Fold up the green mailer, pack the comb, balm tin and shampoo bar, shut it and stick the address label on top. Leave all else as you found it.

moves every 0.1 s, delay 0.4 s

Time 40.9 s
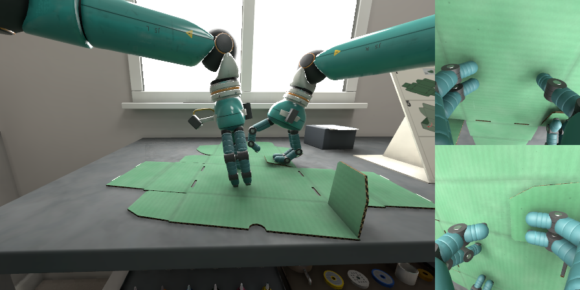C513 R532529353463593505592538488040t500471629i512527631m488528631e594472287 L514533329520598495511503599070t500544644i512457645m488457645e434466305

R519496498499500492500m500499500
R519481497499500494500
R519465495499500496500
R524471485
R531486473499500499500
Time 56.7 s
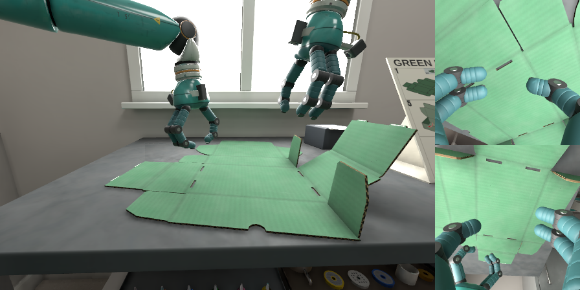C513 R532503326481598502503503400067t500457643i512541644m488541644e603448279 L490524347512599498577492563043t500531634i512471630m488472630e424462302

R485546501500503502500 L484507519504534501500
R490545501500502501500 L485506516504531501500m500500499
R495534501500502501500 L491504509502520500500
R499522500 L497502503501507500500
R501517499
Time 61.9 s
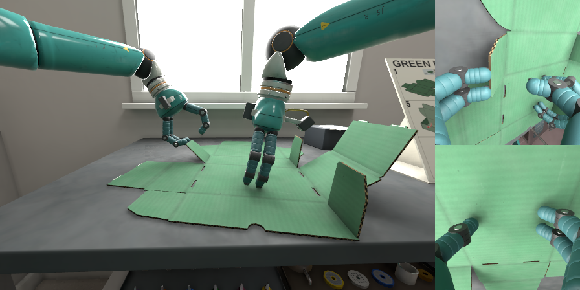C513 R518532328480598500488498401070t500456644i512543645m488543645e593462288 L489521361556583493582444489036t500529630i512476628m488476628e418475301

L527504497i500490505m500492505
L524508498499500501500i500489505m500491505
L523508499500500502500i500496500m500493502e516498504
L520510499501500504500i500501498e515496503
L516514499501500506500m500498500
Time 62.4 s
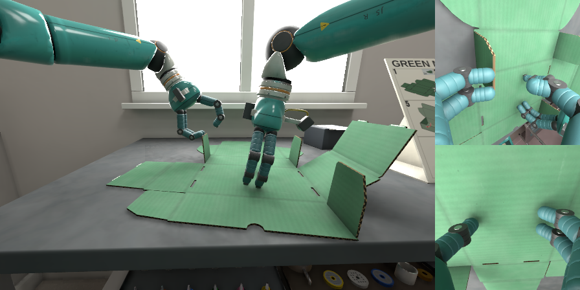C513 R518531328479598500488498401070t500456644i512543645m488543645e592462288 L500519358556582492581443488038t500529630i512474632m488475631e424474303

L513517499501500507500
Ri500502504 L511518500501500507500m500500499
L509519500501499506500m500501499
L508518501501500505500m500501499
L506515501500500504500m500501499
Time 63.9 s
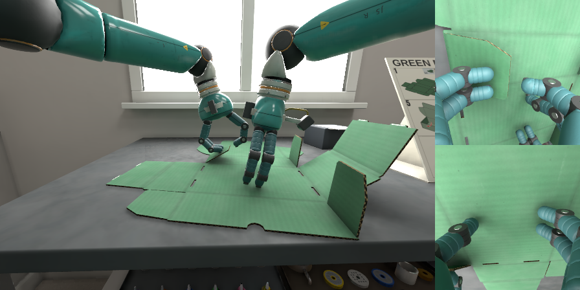C513 R518531328479598500488497401070t500456644i512544645m488543645e593462288 L509527357528596496595472486022t500520630i512481631m488481630e441469306

L479502507501500511500t500500497i500505498m500505498
L484501506501500508500i500506498m500506498
L492501504t500497501i500500501m500500501
Ri500501503 Lt500497500i500501500m500501500
Rt500499500 Lt500492497i500504498m500505498
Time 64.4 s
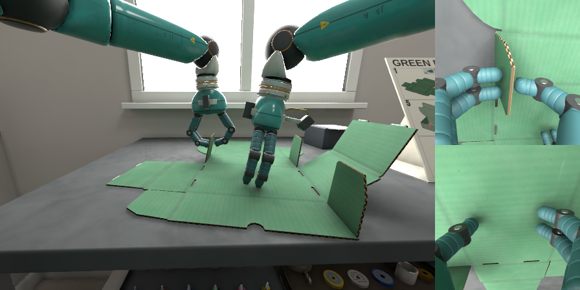C513 R518531328479598500488497401070t500456644i512544645m488543645e592462288 L497527359503600500599497486011t500516628i512488630m488488630e444464305

Lt500496501i500504501m500504501
Lt500497502
Lt500501502i500499501m500499501
Lt500495497i500504497m500504497
Lt500489491i500508493m500509493
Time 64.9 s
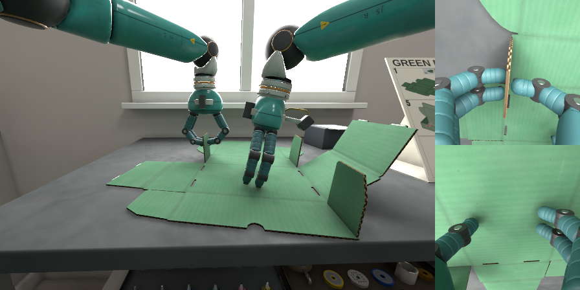C513 R518531328479598500488497401070t500456644i512543645m488543645e593462288 L495527360500600500599500486001t500510627i512493629m488492629e444464305

Lt500487490i500510493m500510493
Lt500487492i500511494m500511494
hold
hold
Rt500500499
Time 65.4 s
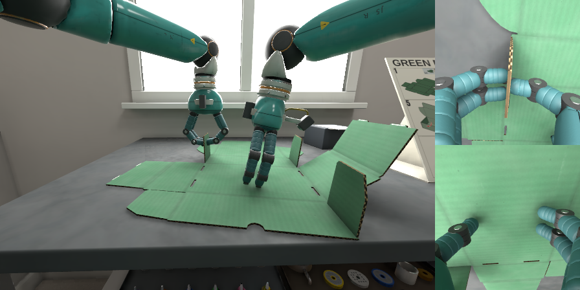C513 R518531328479598500488497401071t500456644i512543645m488543645e593462288 L495527360500600500599500486000t500509628i512494629m488493629e444464305

hold
L499503502
Rt500500501i500501503
Rt500500501
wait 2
L499501499506500499500
L499499496514500499500
L498498493520500498500
L498497490523500497500
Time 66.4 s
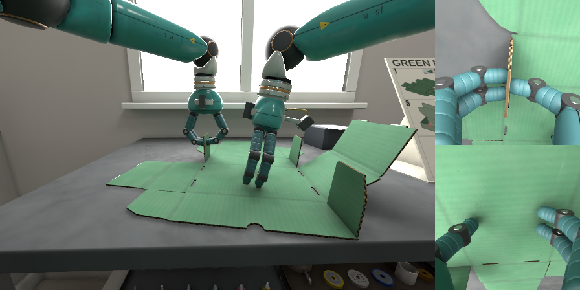C513 R518531328479598500488497401070t500456644i512543645m488543645e593462288 L495527360500600500599500486000t500509628i512494629m488493629e444464306

Ri500500503 L498498488526500496500
L497499486530500496500t500487490
L497501483533500496500e477496493
L497504482534500495500e489497496
Rt500499500 L497507482530500495500e497501499
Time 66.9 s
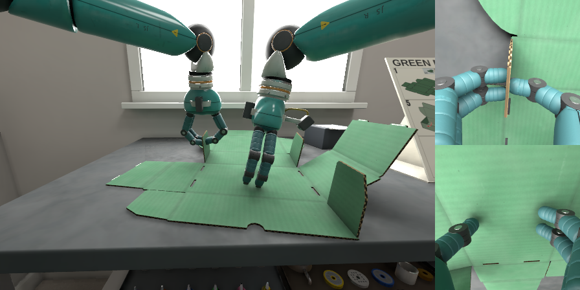C513 R518531328479598500488497401070t500456644i512544645m488543645e593462288 L494525357504595532599501485000t500509628i512494630m488494629e425459303

L498510482520500496500e503508502
L498513483511500498500
Rt500498501i500499503 L497517484507500500500
L498518486505500500500e508512503
L499519488504500500500e519496505
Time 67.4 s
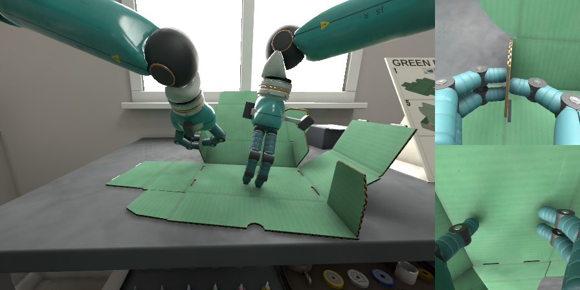C513 R518532328479598500488498401070t500456644i512544645m488543645e592462288 L493525349512561578599500485000t500509628i512494630m488494629e419458301

L499517493503500500500e523487505
Le515490503
hold
hold
Rt500499500 L500503503
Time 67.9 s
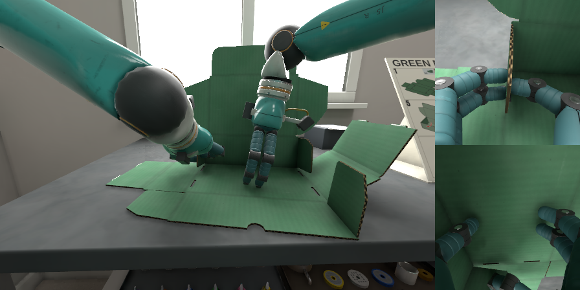C513 R518531328479598500488498401070t500456645i512544645m488543645e593462288 L493530341513550586599500485000t500509628i512493629m488494630e425459303

L500498506496500501500
Ri500499504 L501492511494499501500
L502489516493499501500
L502489518493500501500
Rt500499499 L502491519493500501500
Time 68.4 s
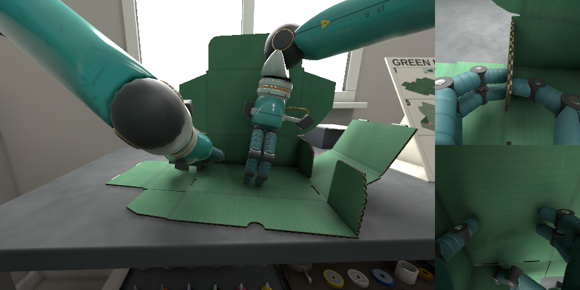C513 R518531328479598501488498401070t500456645i512543645m488543645e593461288 L492530341513550586599500485000t500509628i512493629m488493630e425456303

L501493519490500502500
L501496519483500503500
L502497517479500503500t500492494i500507496m500507497
Rt500501500 L502499514482499502500t500499499i500501499m500501500
L502499510489500501500t500501500i500499500m500499500
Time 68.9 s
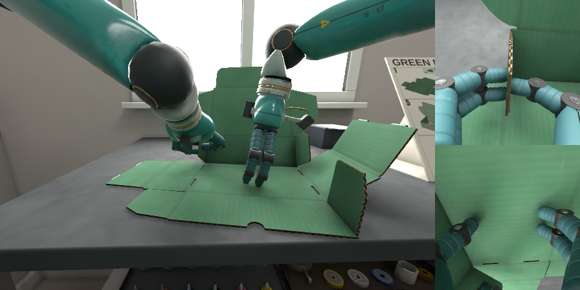C513 R518531328479598500488497401071t500455644i512543645m488543645e593462288 L493525347512562578599500485000t500509628i512494630m488493628e424448301

Rt500501501 L501500505495500500500t500503500i500497499m500497500
L501500498496500500500t500504500i500496499m500496500
L501498487490500501500t500506500i500492500m500493501
L500496478485500502500t500514501i500485500m500485501
Rt500501500i500499503 L500497474482500502500t500516501i500483500m500483501
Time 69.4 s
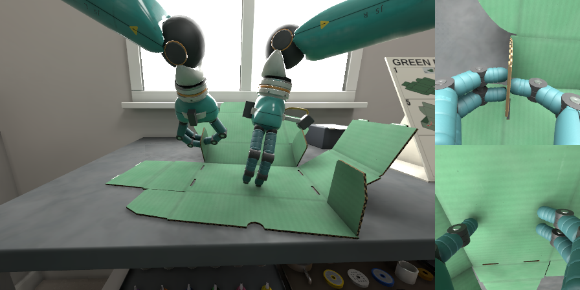C513 R518531328479598499488497401071t500455644i512543645m488543645e593462288 L494524353508582557599500485000t500510628i512492631m488493629e425443300

L499498473482500502500m500487501
L497498472482500503500m500492501
L492500470482500502500
L482504467485500500500
L473508465487501499500e470499490
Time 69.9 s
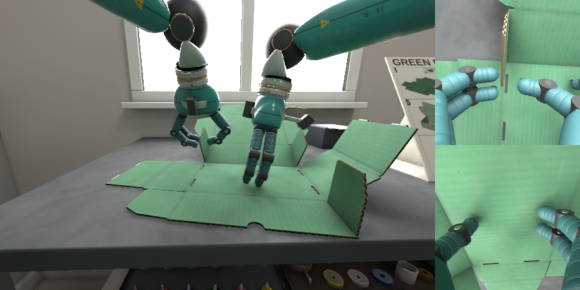C513 R518531328479598500488497401071t500456644i512543645m488543645e593462288 L494522342506593537599500485031t500525629i512477630m488477630e425440299

L467511465489501498500
L466513466491500497500
L465513466491500497500
L471510472492500498500
Ri500499502 L484506486
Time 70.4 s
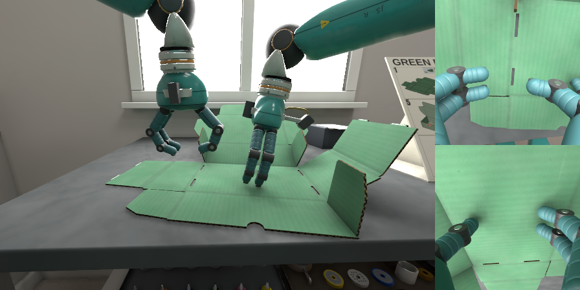C513 R518531328479598500488497401071t500456644i512544645m488543645e593462288 L485524323505599510599497485040t500529629i512472630m488472630e413440294

hold
hold
Ri500498503
hold
hold
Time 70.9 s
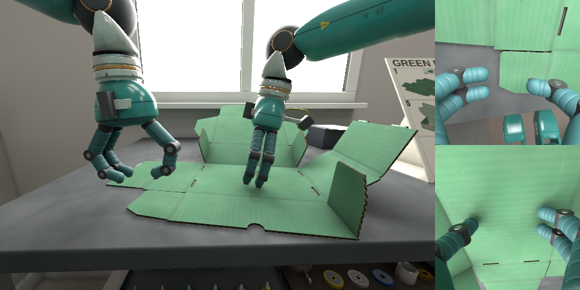C513 R518531328479598500488497401071t500456644i512544645m488543645e593462288 L471528308509600499599491486040t500529629i512472630m488472630e400443288

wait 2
L502513500499500499500
L504524498499500498500e504509506
Ri500497504 L503526499500500497500e503510505
L503520501
L505511500
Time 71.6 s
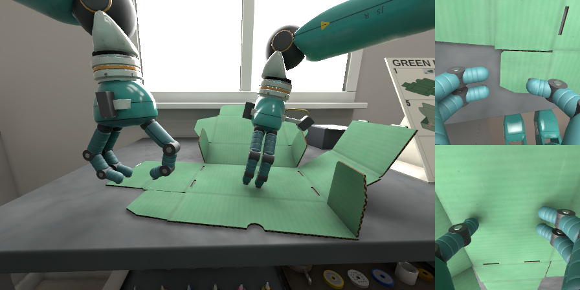C513 R518531328479598500488498401071t500456644i512544645m488543645e593462288 L472530308509600499599491486040t500529629i512472630m488472630e400444289

L509506500
L511506500499500499500i500499502
L510506500m500499503
L507506500i500499503m500500503
Li500501503
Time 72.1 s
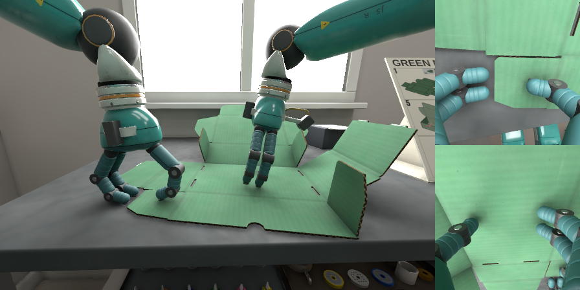C513 R518531328479598500488497401070t500456644i512543645m488543645e593462288 L474537308511599499598489486040t500529629i512473629m488472629e403446292

Lm500503503
Li500503503
Lm500504503
L503505501499501497500i500504503
L502503501499501495500m500505503
L502501501499501494500i500504502m500505502
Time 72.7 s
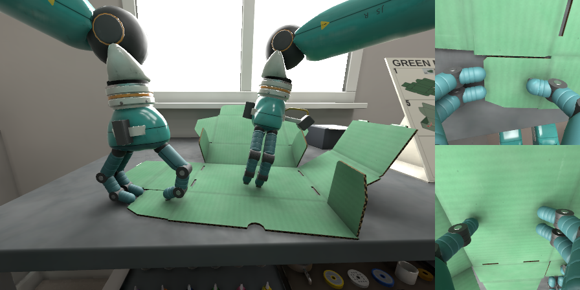C513 R518531328479598500488497401070t500456644i512543645m488543645e593462288 L476537308510599499598490486043t500529629i512469630m488469630e405446293

Rt500501500 L502499501498501493500i500505501m500505501
L502497501498500490500m500505500
L501494501498500488500i500505499
Ri500498503 L502490501498500486500i500505498m500506498
L503488501498500485500
L505486501498500485500i500506497
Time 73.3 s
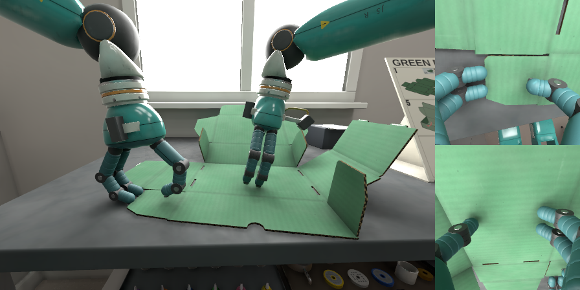C513 R518531328479598500488497401070t500456644i512543645m488543645e593462288 L476535307518598497597482485042t500529629i512470633m488470633e399447289

L507487500498501486500i500506497m500507497
L507492501499501491500
L506497501499500496500i500507497
L506500501m500507498
hold
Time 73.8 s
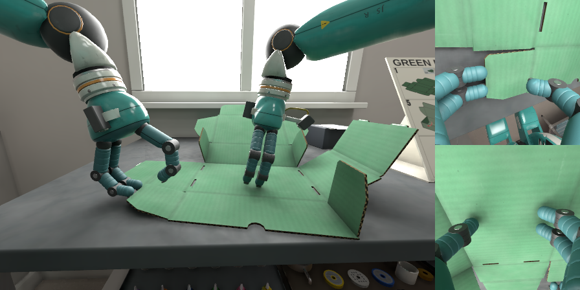C513 R518531328480598500488497401070t500456644i512543645m488543645e593462288 L476529307541591494590458487042t500529629i512470632m488470632e388450281

hold
hold
Lm500505500
L507499501500500496500i500504500
L510494500499500491500i500504501m500505501
